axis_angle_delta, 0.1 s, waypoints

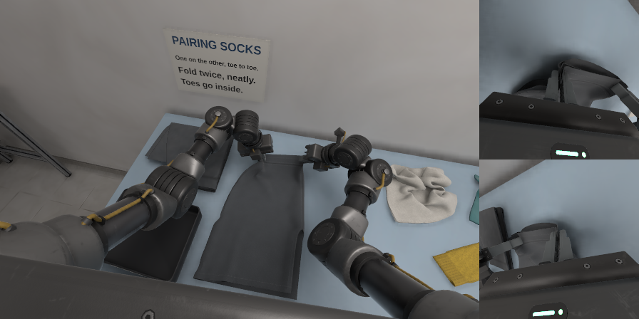R 615 -153 863, 40 43 -81, 7 -89 -44, 5. L 610 -4 851, 20 -28 -94, 7 -95 29, 6. Base. Head 8 54. Camera 123 10 1502, 58 8 -81, 14 -99 0

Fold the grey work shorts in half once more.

right position: -0.5 -0.1 0.5; rotation: -0.35 -0.87 -0.35 4.8; gripper: 0.1
left position: -0.4 0.2 0.6; rotation: -0.53 -0.58 0.62 3.2; gripper: 0.4
base: 0.0 0.0 0.0
head: -0.1 0.0
